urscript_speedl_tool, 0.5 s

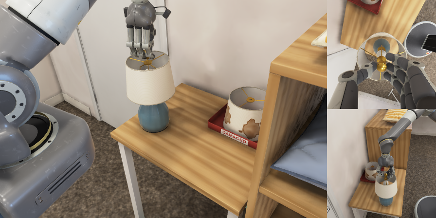R -95 436 961, 0 100 0, -37 0 -93, 24, tips 0 -24 176, 30 19 178, 0 23 179, -30 18 178. Camera 786, -4 59 80, 100 7 0

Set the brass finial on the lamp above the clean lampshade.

speedl(in_tool([0.001, 0.001, 0.015, 0.00, 0.00, 0.00]), a=5)
rq_move(241)
set_thumb([0.000, 0.000, 0.000])
set_index([0.000, 0.000, 0.000])
set_middle([0.000, 0.000, 0.000])
set_ring([0.000, 0.000, 0.000])
